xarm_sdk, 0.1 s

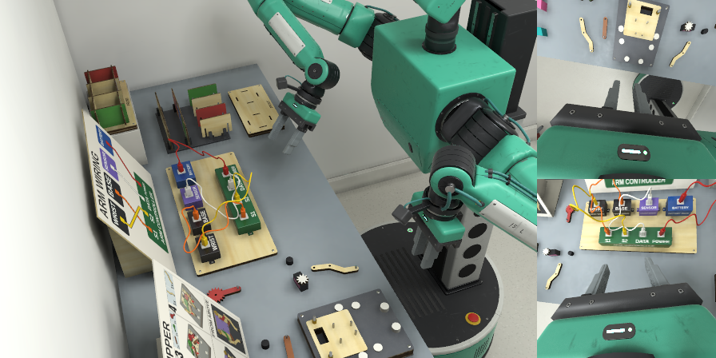R 443 -71 176, 62 13 -77, 20 -98 -1, 66. L 337 462 260, 14 -1 -99, -1 -100 1, 25. Base. Camera 802 1089 1143, -20 -72 -67, -95 32 -6
right.set_servo_cartesian([442.7, -71.3, 175.6, -179.6, -39.4, 11.5])
right.set_gripper_position(508)
left.set_servo_cartesian([336.5, 462.2, 260.2, 179.5, -7.9, -0.6])
left.set_gripper_position(192)
base.move(0.0, 0.0, 0.0)

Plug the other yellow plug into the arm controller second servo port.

finish()
